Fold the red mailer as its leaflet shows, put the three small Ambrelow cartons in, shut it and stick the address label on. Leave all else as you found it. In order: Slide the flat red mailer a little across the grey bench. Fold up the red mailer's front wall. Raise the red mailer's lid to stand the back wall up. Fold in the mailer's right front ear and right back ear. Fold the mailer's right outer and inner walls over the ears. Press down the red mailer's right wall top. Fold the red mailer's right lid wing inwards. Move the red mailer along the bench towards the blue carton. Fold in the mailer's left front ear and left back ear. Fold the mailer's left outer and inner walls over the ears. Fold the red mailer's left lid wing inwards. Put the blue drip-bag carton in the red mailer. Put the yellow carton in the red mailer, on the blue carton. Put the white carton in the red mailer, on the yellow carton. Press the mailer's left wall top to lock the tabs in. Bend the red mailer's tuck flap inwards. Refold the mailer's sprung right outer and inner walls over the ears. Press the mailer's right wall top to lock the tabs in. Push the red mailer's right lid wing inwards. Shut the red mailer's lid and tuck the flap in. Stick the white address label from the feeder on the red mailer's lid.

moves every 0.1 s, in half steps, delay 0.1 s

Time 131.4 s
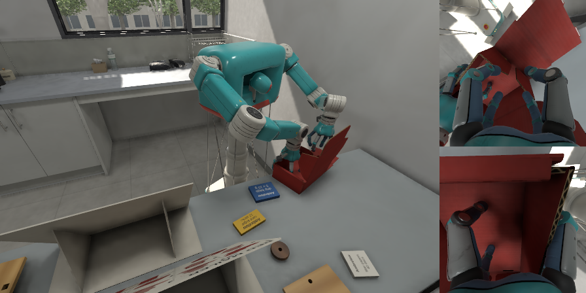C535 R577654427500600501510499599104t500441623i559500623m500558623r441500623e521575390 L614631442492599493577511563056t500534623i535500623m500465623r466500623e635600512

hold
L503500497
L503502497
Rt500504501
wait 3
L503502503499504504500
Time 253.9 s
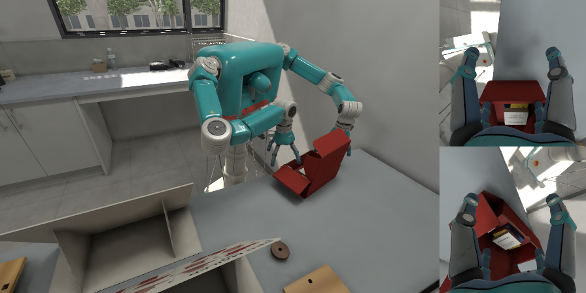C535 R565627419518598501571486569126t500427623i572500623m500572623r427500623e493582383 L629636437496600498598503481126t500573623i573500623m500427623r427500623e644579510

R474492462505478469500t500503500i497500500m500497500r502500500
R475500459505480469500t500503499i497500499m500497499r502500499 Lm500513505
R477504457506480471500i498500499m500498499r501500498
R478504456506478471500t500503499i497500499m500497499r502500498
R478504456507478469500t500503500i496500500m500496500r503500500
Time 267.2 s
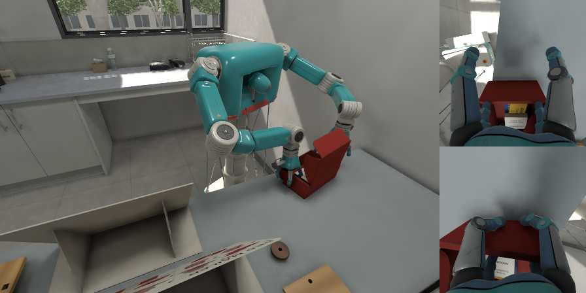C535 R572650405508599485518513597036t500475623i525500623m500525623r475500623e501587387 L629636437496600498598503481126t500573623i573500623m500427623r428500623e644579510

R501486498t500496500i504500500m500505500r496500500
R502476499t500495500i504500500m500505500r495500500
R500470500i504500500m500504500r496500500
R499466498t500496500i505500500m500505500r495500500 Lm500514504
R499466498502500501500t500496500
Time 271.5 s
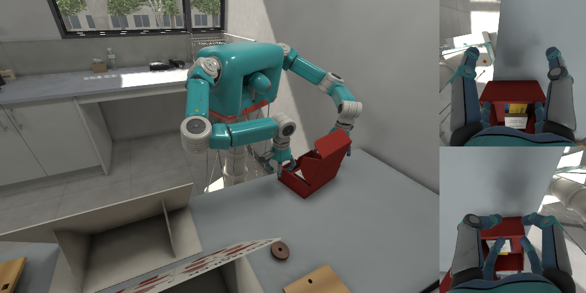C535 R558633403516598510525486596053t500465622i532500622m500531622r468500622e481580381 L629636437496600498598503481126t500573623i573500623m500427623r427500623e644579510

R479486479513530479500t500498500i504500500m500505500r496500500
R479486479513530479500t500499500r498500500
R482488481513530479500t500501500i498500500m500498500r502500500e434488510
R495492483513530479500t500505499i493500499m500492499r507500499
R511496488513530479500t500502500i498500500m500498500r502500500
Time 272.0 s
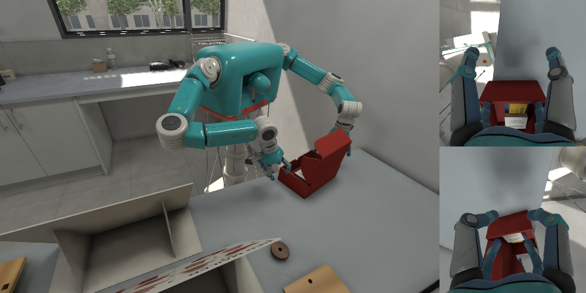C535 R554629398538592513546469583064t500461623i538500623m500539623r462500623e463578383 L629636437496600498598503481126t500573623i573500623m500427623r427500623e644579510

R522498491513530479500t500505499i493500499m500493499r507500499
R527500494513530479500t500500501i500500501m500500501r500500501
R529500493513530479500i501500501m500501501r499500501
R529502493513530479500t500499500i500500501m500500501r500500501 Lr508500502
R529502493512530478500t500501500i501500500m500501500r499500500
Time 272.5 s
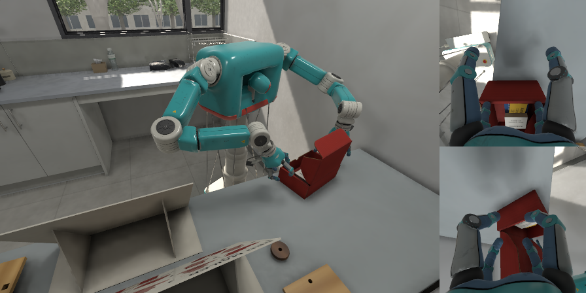C535 R560628396557581511559450563058t500464623i535500623m500535623r465500623e458583387 L629636437496600498598503481126t500573623i573500623m500427623r427500623e644579510

R530502495513530479500
R531500499511528482500 Lm500516506
R531500507508522485500 Lr508500503
R533500519503512491500
R535500531501506498500 Lm500516505
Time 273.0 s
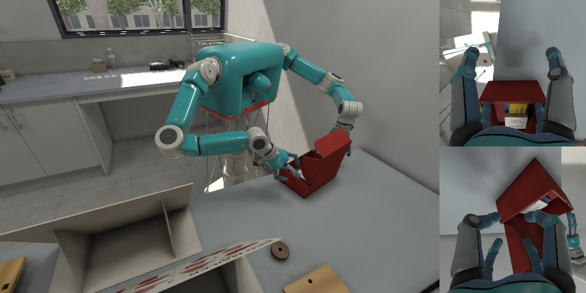C535 R569629396572570503562435543057t500465623i535500623m500535623r465500623e458593392 L629636437496600498598504480126t500573623i573500623m500427624r427500623e644579510

R536498535m500499500
R537496533r501500500
R540496523 Lm500516504r508500504
R546494515
R549494504
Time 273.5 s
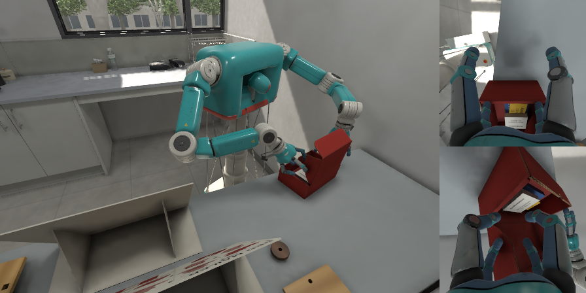C535 R579628404572570502563434542056t500465623i535500623m500535623r465500623e468599394 L629636437496600498598503481126t500573623i573500623m500427623r427500623e644579510

R551496495
R550502485r499500500
R544504480
R532502482r498500500
R521502487502498499500
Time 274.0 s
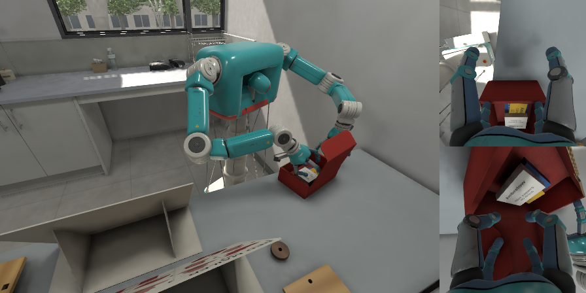C535 R591628401572570502563435542056t500465623i535500623m500535623r467500623e481600393 L629636437496600498598503481126t500573623i573500623m500427623r427500624e644579510

R510502491 Lr508500502
Rr497500501
hold
Rr496500501
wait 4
Rr496500500 Lr508500503
hold
hold
R501500498
hold
hold
hold
Rr496500501 Lr508500504
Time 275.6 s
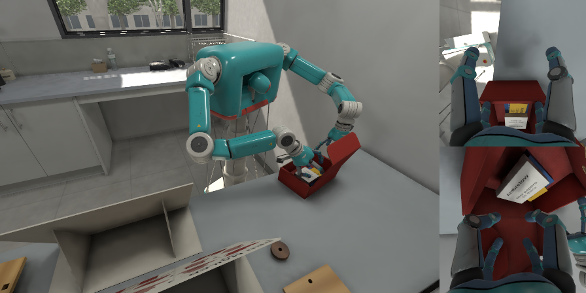C535 R593629400572569503562434542056t500465623i535500623m500535623r466500623e483600393 L629636437496600498598503481126t500573623i573500623m500427623r427500623e644579510

hold
hold
Rr496500500 Lr508500503
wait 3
Lr508500502
hold
hold
Lr507500502
hold
hold
Lm500516505
Lr508500503
hold
hold
R488498508
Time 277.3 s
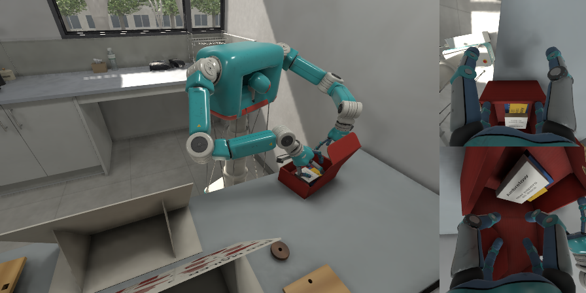C535 R593629400572569503562434542056t500465623i535500623m500535623r465500623e483600393 L629636437496600498598503481126t500573623i573500623m500427623r427500623e644579510

R474498516
R458500521
R448500520r498500500
R441500512r499500500 Lr507500504
R438500502499498502500t500497500i503500500m500504500r496500500
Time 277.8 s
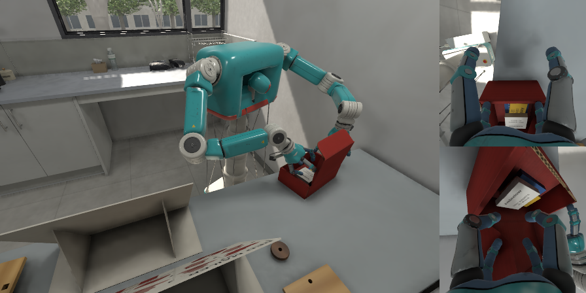C535 R584629404572569503562434542056t500465623i535500623m500535623r463500623e475601394 L629636437496600498598503481126t500573623i573500623m500427623r427500623e644579510

R434496501494492506500r499500500
R436486509491486511500t500496500i504500500m500504500r498500500 Lr508500503
R452466521488480516500t500496500i504500500m500504500r498500500
R474446531487476521500t500496500i504500500m500504500r497500500
R493432538485476521500t500495500i505500500m500506500r495500500 Lr507500502
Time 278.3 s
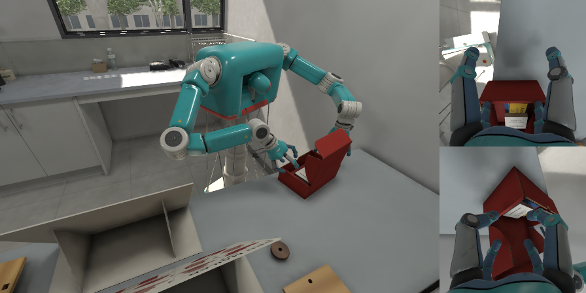C535 R569627406568574504563440550063t500462623i538500623m500538623r460500623e462593391 L629636437496600497598503481126t500573623i573500623m500427623r427500624e644579510

R506424540485476521500m500504500r497500500
R521422535486476523500t500494500i506500500m500506500r495500500
R535426527486476523500t500496500i504500500m500504500
R547430517485476521500t500494500i506500500m500506500r494500500e612452483
R554432513485476521500t500497500i504500500m500504500r496500500
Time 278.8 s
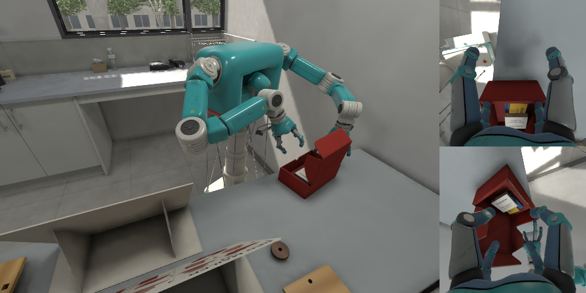C535 R569607416549587506558463572078t500454623i546500623m500546623r455500623e482579381 L629636437496600498598503481126t500573623i573500623m500427623r427500623e644579510

R558430514485474521500t500494500i507500500m500506500r493500500
R560434511485474521500t500497500i504500500m500504500r496500500 Lr507500502
R562448506485476521500t500494500i507500500m500507500r493500500
R566466497485476521500t500497500i503500500m500504500r497500500
R573490484485476521500t500493500i506500500m500507500r493500500
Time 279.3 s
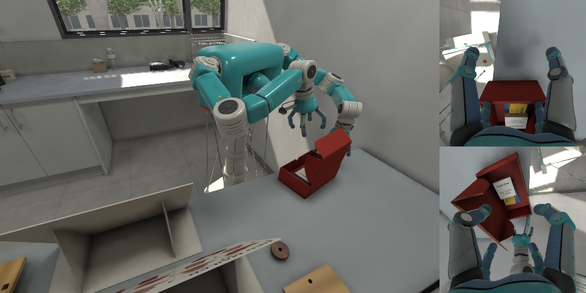C535 R584591418530595502545484588092t500447623i553500623m500553623r447500623e510564382 L629636437496600498598503481126t500573623i573500623m500427623r427500623e644579510

R576510475485476521500t500497500i503500500m500503500r497500500
R579520472485476521500t500493500i507500500m500506500r493500500
R577522472485476519500m500505500
R568520475486480517500
R552516480489484512500t500499500
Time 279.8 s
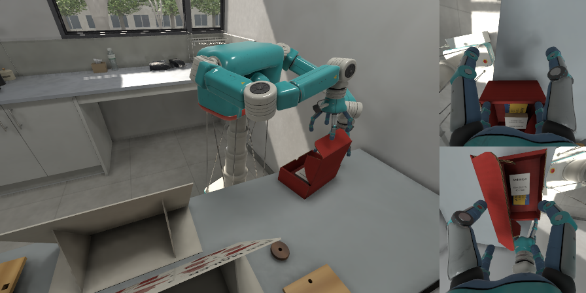C535 R602592413513599494527502596106t500440623i560500624m500560624r440500624e531555393 L629636437496600498598504481126t500573623i573500623m500427623r427500623e644579510

R530508489494492506500
Lr507500503
hold
hold
L504514507m500517506
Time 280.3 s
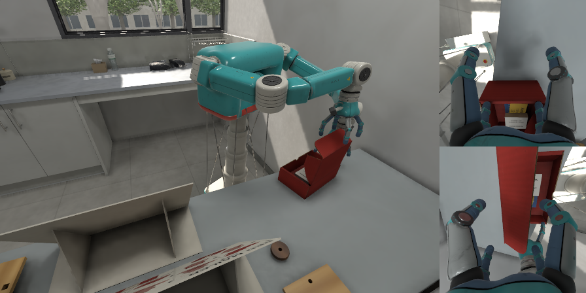C535 R611595409506599488518511598111t500438623i562500623m500562624r438500624e539553399 L629636437496600498598504481126t500573623i573500623m500427623r427500623e644579510

L504508507
L504498507504496493500
L504488505r507500503
L503488503m500513503
Lm500506501r500500501
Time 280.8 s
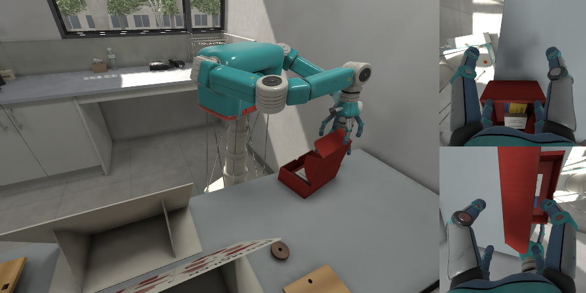C535 R611595409506599488518510598111t500438623i562500623m500562624r438500624e538553399 L629635438497600499598503482126t500573623i573500623m500433626r430500624e644579510

Lm500492497r495500498
L499496502m500486496
Lm500487496r496500498
Lm500492497
L498498501m500496498
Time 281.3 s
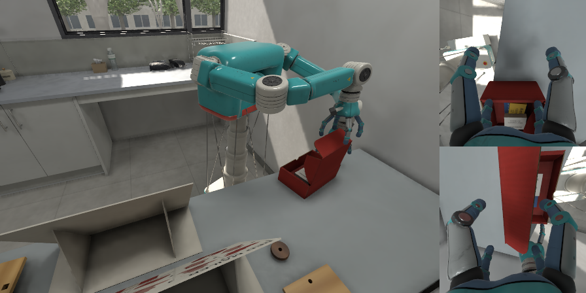C535 R611595409506599488518510598111t500438623i562500623m500562624r438500624e538553399 L630634438499600500598501482126t500573623i573500623m500431625r429500624e644578509

L498504501
L498510501
L498518501
L499522502
R500498500 L499524504
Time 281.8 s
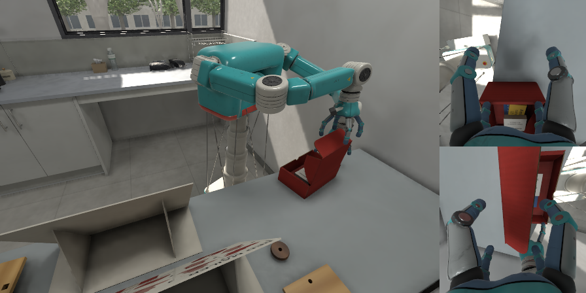C535 R611595409506599488518510598111t500438623i562500623m500562624r438500624e538553399 L630636438499600499598501482126t500573623i573500623m500426623r427500623e644579509

L499524504m500502501
Lr501500500
hold
L499522502506498494500m500503502
Lm500504502
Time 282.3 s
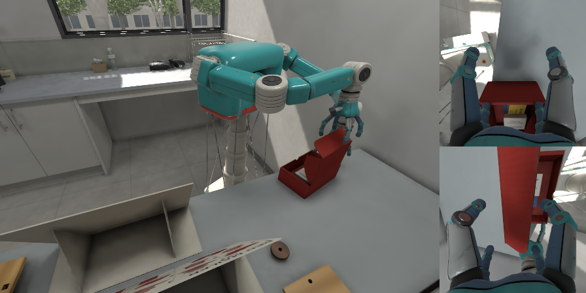C535 R611595409506599488518510598111t500438623i562500623m500562624r438500624e538553399 L630636438497600497598503482126t500573623i573500623m500425622r426500623e644579510

hold
R499502498t500502500 Lm500505502r502500501
R499516498498500499500t500501500i499500500m500499500r501500500
R498532499t500501500i501500500m500501500r499500500 Lm500506503
R496550499495500497500t500505501i494500501m500494501r506500501
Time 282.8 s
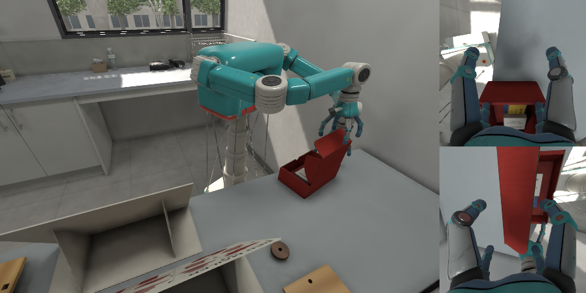C535 R611596409506599488518511598110t500438623i562500623m500562624r438500624e538554399 L630636438497600497598503482126t500573623i573500623m500425622r426500622e644579510

R494560502495500497500t500507500i491500501m500491501r509500501 Lm500507503r502500502
R492558507499500498500t500504501i494500501m500494501r506500501 Lr503500502
R488546516505500503500t500495500i504500500m500504500r496500500
R479530527508500506500t500490500i511500499m500511499r489500499 Lm500508503
R474514537511500507500t500493499i508500499m500508499r492500499
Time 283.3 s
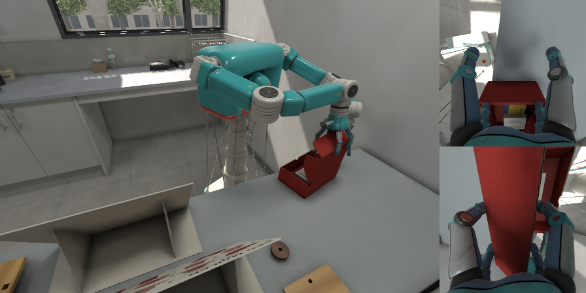C535 R609610411507599486518512598101t500442624i556500625m500557625r443500625e536562398 L630636438497600497598503482126t500573623i573500623m500425622r427500623e644579510

R469506543512500507500t500491499i509500499m500509499r491500499
R466506548513500509500t500492498 Lm500509503
R466512548516500512500
R468518547519500513500t500500499i499500500m500498500r502500500 Lm500510504
R473522542518500511500t500505501m500499501r502500501 Lr504500501
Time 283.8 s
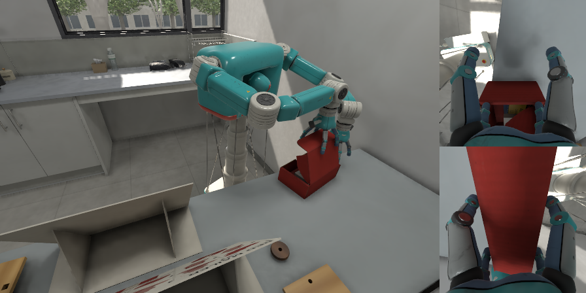C535 R600614423500600498518502598126t500428622i569500623m500569623r430500623e534567397 L630636438497600497598502482126t500573623i573500623m500425622r427500623e644579510

R479524534516500510500t500511502i492500502m500492502r509500502
R485520521511500509500t500512502i491500502m500491502r511500503 Lm500511504
R491512511t500510502i491500502m500491502r511500503 Lr504500502
R495506504503500503500t500507502i493500502m500493502r510500503 Lm500512504
R498502501t500505501i493500501m500493501r511500502
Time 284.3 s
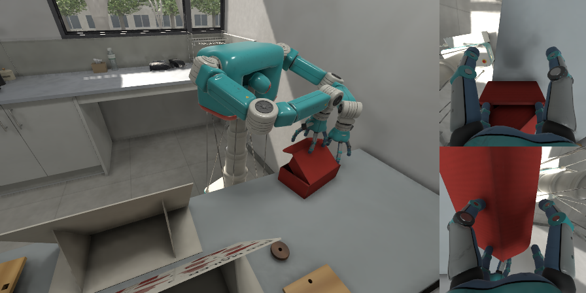C535 R595619431492599509518493598108t500438624i560500625m500561626r436500625e533572398 L630636438497600497598503482126t500573623i573500623m500425622r426500622e644579510

Rt500505501i493500501m500493501r511500502 Lr505500502
Rt500501500i499500499m500499499r506500500 L499522504m500513505
Rt500497500i503500499m500503499r502500500
Rt500495499i505500498m500505498r500500499
R499502498498498499500i505500499m500505499r499500499 Lm500514505
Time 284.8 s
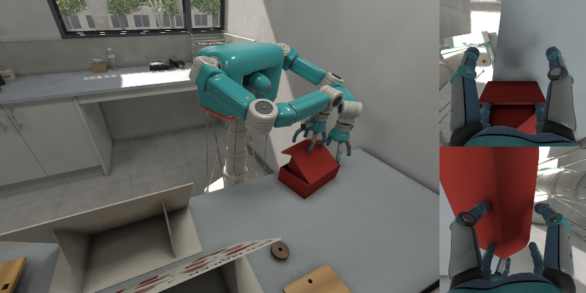C535 R595619431491599510519492598099t500442625i555500626m500555626r441500626e533573398 L630636438497600497598503482126t500573623i573500623m500426622r426500623e644579510

R502504499494500495500t500499499i504500498m500504498r497500498 Lr506500503
R502504499492500494500t500500499i503500498m500503498r499500498
R500506500489500493500t500503499i501500498 Lm500514505
R500506500487500491500i498500499m500498499r503500499
R500506500487500491500t500508500i493500501m500493501r508500501 Lm500515505
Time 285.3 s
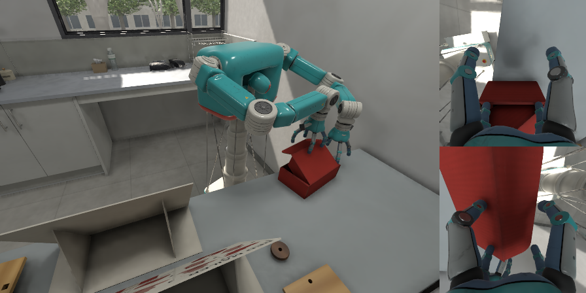C535 R595620431496600504518497598107t500439623i560500623m500560624r439500623e532573398 L630636438497600497598503483126t500573623i573500623m500426623r426500623e644579510

R500506500489500493500t500518500i478500501m500478501r523500501
R500506500489500493500t500527499i465500497m500465497r537500498 Lr507500502
R501510498484500490500t500525497i466500494m500466494r537500495
R501510498479500487500t500521495i472500490m500472490r532500490
R503512495474500485500t500486501i521500501m500520501r481500500 Lm500516505
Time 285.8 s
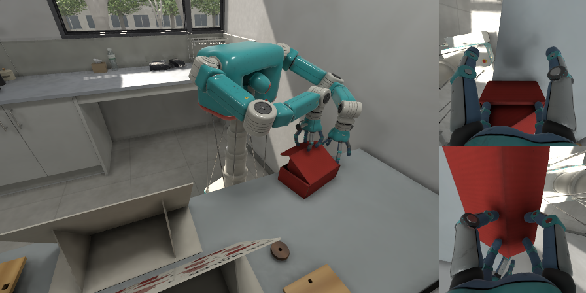C535 R595622431504600492518508598050t500465622i529500622m500529622r468500623e532573397 L629636438496600497598503483126t500573623i573500623m500426623r427500623e644579510

R506512492474500483500t500492502i516500504m500515504r482500503 Lr507500503
R509508489478500484500t500485502i523500504m500524504r472500503
R510504484484500488500t500499501i506500501m500511502r494500501
R512502484487500491500t500497500i505500500m500512500r498500500
R512504484488500493500t500501500i499500500m500502500r505500500 Lr508500503
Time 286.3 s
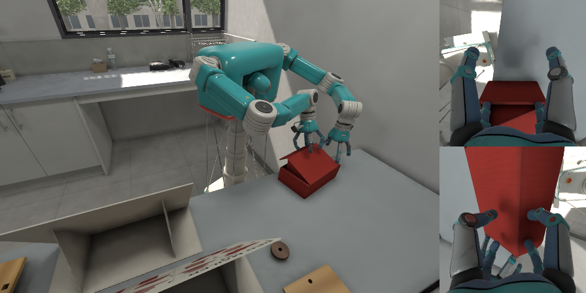C535 R596625429518594472520524595070t500458623i541500623m500542623r455500623e532573397 L629636438496600498598503483126t500573623i573500623m500427623r426500623e644579510

R510506484489502493500t500504499i494500499m500492499r505500499 Lm500516504
R508508485487502491500t500510498i484500498m500482498r512500498
R505514488482500489500t500516496i474500494m500472494r521500495
R503518495476500484500t500517496i471500492m500468492r524500494 L501522504m500516505
R496526499474502483500t500492502i507500502m500501501r493500502 Lm500516505
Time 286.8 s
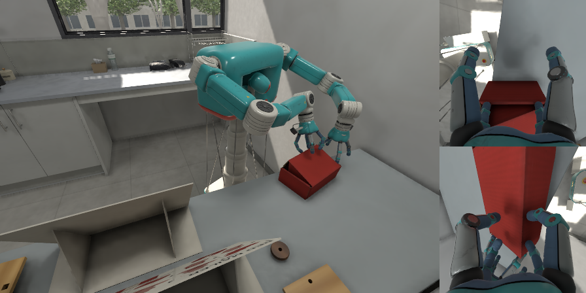C535 R598626427525589462521533592058t500468621i534500622m500539622r467500621e532573398 L629636437497600497599503484126t500573623i573500623m500427623r428500623e644579510

R494528500474502485500i518500504m500508503 Lr507500503
R496522495483502491500i525500505m500513504r483500504
R503510495490502495500i510500501m500511504
Ri501500500m500509503
Lm500517506
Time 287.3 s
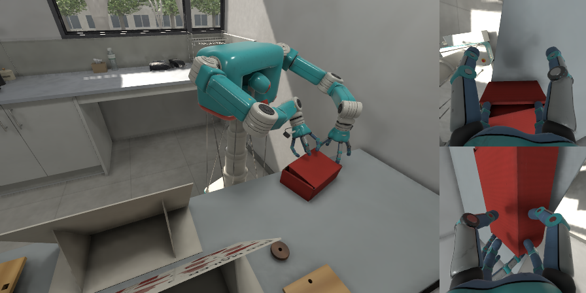C535 R596630429535579449525545586065t500460623i543500623m500539622r461500623e533576400 L629636437497600497599503485126t500573623i573500623m500427623r428500624e644579510

Ri497500500m500505502
Rm500502501
Rm500500501 Lr506500502
R503502497t500497500i502500500m500502500r497500500
R501502502m500501500
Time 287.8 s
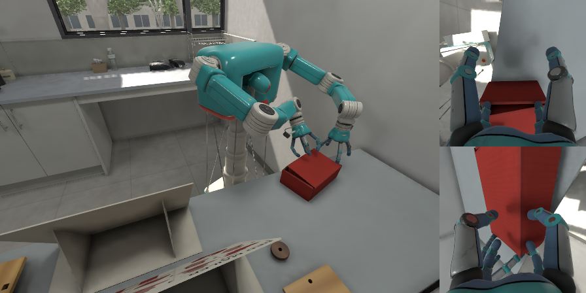C535 R596631429535578449525545586072t500460623i540500623m500545624r460500623e534576400 L629636437496600497599503485126t500573623i573500623m500427623r428500624e644579510

R497504505501502502500t500495500i505500500m500504500r494500500
R494506506505500503500r496500500
R493506504508498506500t500494500i506500500m500506500r494500500 Lm500517505
R494508502509498508500t500496500m500505499 Lr505500502
R496510501511498507500t500494500i507500500m500507499r494500500
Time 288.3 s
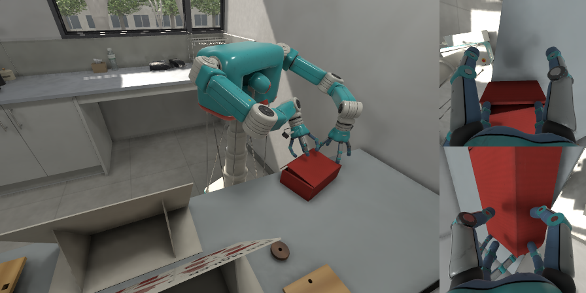C535 R595632430534581451524543587081t500454623i545500623m500549624r455500623e533577400 L629636437496600497599503484126t500573623i573500623m500427623r428500623e644579510

R496510501511496507500i505500500m500506499
R496508501511496507500t500496500i504500500m500505499r496500500
R496508501511496507500r497500500
R496506501506498506500
R498502501503498503500i501500500m500498501
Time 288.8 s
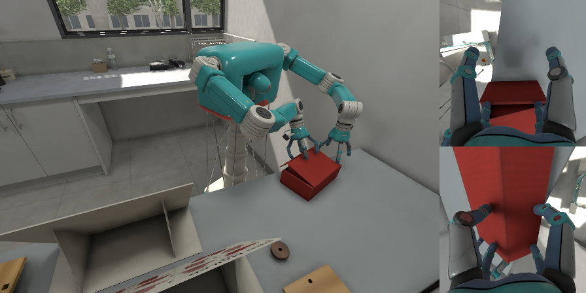C535 R593635431529587461518535592096t500447623i552500623m500557623r448500623e531578399 L629636437496600497599503484126t500573623i573500623m500427623r428500623e644579510

Rm500496501
Ri501500500 Lm500518504r504500501
Rm500497500
R502500499495500497500t500499500i501500500m500498500r499500500
R503502497487500491500m500498500 Lm500518505
R505496494486500489500t500500499m500498500r500500499
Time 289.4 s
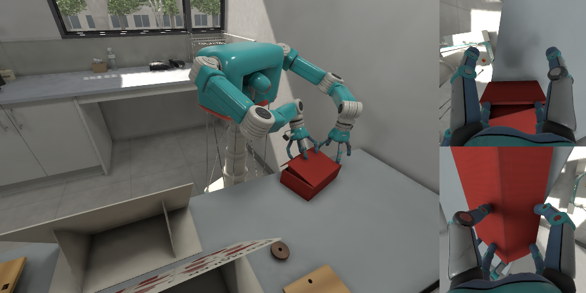C535 R593635431529587461517535592094t500447623i553500623m500555623r447500623e530578399 L629636437496600497599503485126t500573623i573500623m500427622r428500623e644579510

R507488489491502492500t500501500m500498500r501500500
R510480484498502499500t500503500i497500500m500496500r503500500 Lr504500502
R512476484506500505500t500507501i491500500m500490501r509500501e502476491 Lm500518506
R512474486511500509500t500510500i486500499m500484500r514500500
R512474486514500511500t500498500i501500500m500499500r498500500
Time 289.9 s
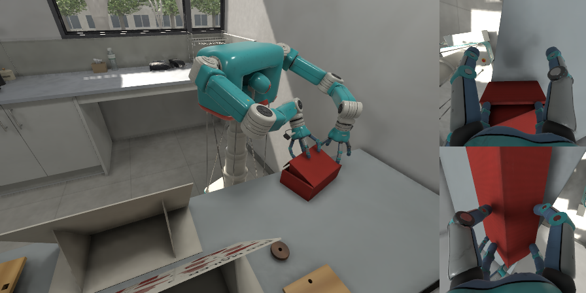C535 R595632428532584457519539590090t500450623i551500623m500553623r450500623e531576398 L629636437496600497599503485126t500573623i573500623m500427623r427500623e644579510

R512476484516500512500t500495500m500502500r494500500 Lr504500502
R510476484517500514500i508500500m500505500r492500500 Lm500519506
R509480489514500512500
R508488491511502507500i501500500r499500500
R505494494
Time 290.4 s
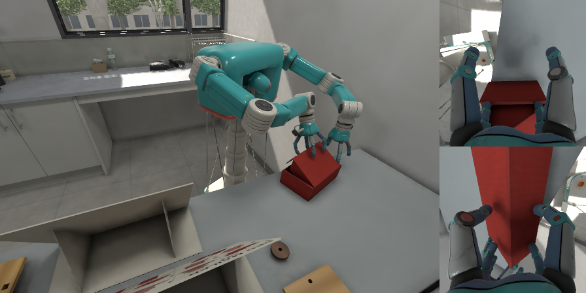C535 R597626425522592469515529595091t500449623i552500623m500553623r449500624e531571396 L629636437496600497599503485126t500573623i573500623m500427623r427500623e644579510

hold
R502498499500500500500m500498500
Rm500497500 Lm500519505
hold
R501500498m500498500
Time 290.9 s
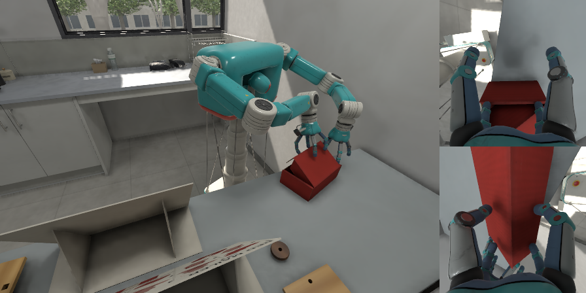C535 R598625425521593471515526595092t500448623i552500623m500554623r448500624e531570396 L629636437496600498599503485126t500573623i573500623m500427623r427500623e644579510

R501502496t500506500i490500500m500490501r509500500
R500504494498502499500t500513499i481500498m500480499r519500498
R500504492495502497500t500521497i469500495m500468496r530500495
R502504491494500495500t500519496i472500494m500471494r525500494
R502506491493500496500t500496501i505500501m500503501r494500501
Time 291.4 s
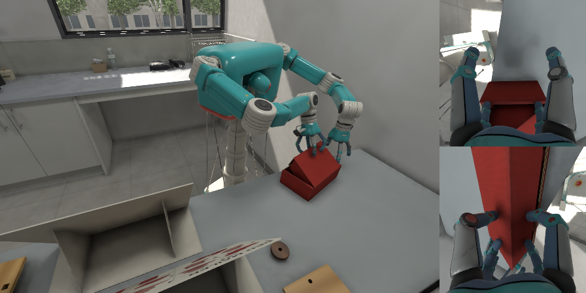C535 R598626424522593470516527595065t500461623i537500622m500540623r464500622e530571395 L629636437496600498599503485126t500573623i573500623m500427623r427500623e644579510

R502508491493500496500t500492502m500509502r489500502
R502508491490500495500i514500502m500511502r488500502
R501510496486500489500t500499500i504500500r497500500
R499516502481500485500i499500500m500501500r501500500
R496520507478500484500m500498500
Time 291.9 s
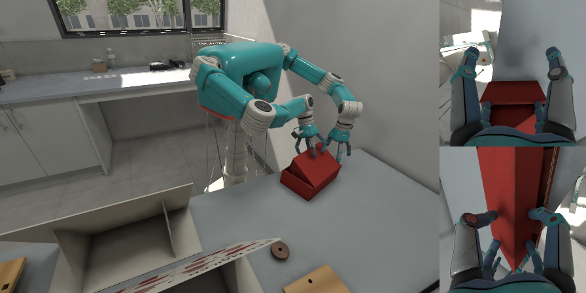C535 R598628423529588461517535592070t500461623i542500623m500544623r459500623e530571395 L629636437496600498599503485126t500573623i573500623m500427623r427500623e644579510

R493520511478500484500i497500500m500497500
R494518508481500487500i496500500m500496500 Lr504500501
R497512505m500496500
Rt500503500i495500500r504500500
Rt500507499i491500498m500491498r510500498 Lm500519505
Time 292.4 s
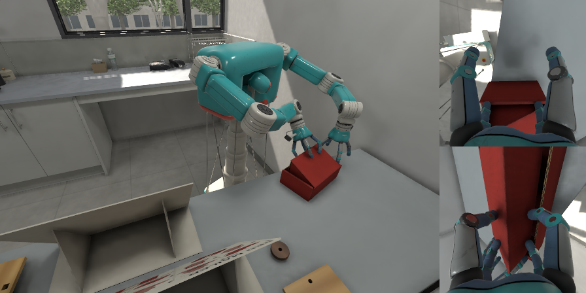C535 R597631425538578450521545587069t500460623i541500623m500543623r460500623e531575398 L629636437496600498599503485126t500573623i573500623m500427623r427500623e644579510

hold
Ri492500499m500492499
Lr504500502
R500500500t500502500i495500500r506500499
R500500500503500503500t500499500i499500500m500498500r502500500
R499502502509500508500t500493500i505500500m500504500r494500500
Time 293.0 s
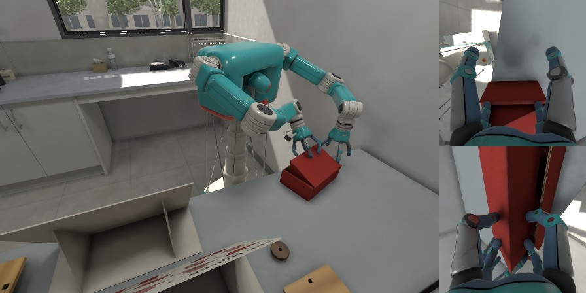C535 R597632425537578450521545587060t500464623i537500623m500538623r464500623e531575398 L629636437496600498599503485126t500573623i573500623m500427623r427500623e644579510

R500504506514500511500t500491500i508500500m500506500r492500500
R500506508519500513500i508500500m500506500r492500500
R500506508519500515500t500493500i508500500m500508500r490500500
R497510509519500515500t500494500i507500500m500507500r491500500
R493514512516500512500t500493500i506500500m500506500r491500500
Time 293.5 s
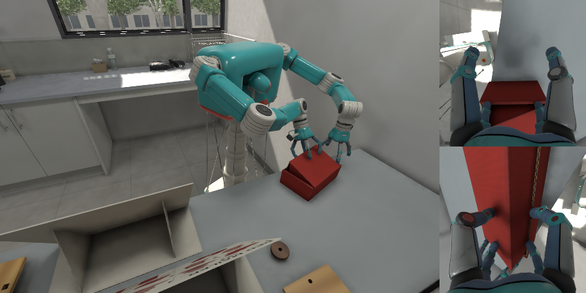C535 R596633427528588462517535592079t500454623i546500623m500546623r452500623e531575398 L629636437496600498599503485126t500573623i573500623m500427623r427500623e644579510

R491518511514500511500t500492500i506500500m500505500r492500500
R490524509509500508500r494500500
R494526508506500505500t500494500i504500500m500503500r495500500
R494526508r498500500
R495522506t500500501m500502500
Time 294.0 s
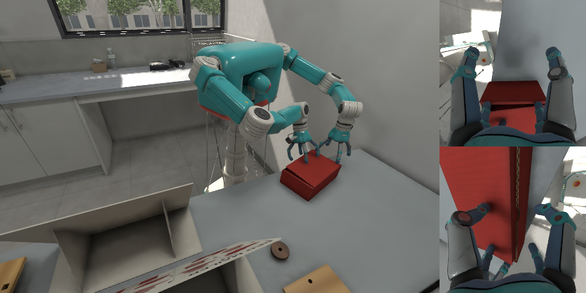C535 R594639430522593470515527595095t500444623i553500623m500552623r441500623e530578398 L629636437496600498599503484126t500573623i573500623m500427623r427500623e644579510

R499512502t500502500r503500500 Lr504500502
Rt500503500r504500501
Rt500503500r506500501
Rt500503500r506500501
Rt500503500i496500500m500496500r506500501
Rt500506500i490500500m500490500r512500501
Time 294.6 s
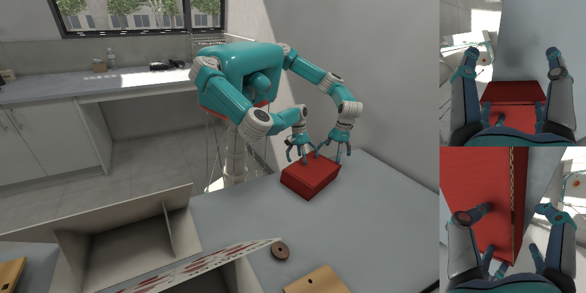C535 R593641431522593470515527595095t500445623i554500623m500554623r441500623e529580399 L629636437496600498599503484126t500573623i573500623m500427623r427500623e644579510

R500494500t500509500i485500500m500485500r517500501 L500516508
R499482502i491500500m500491500r513500500 L500504508
R491466498t500512500i484500498m500484498r519500499 L500486508t500495500i494500500m500511501r507500500
R477448492t500520497i474500493m500474493r527500494 L500460513m500505500r506500500
R457436482t500521495i473500492m500473492r527500493 L496446514t500496500i495500500m500499498
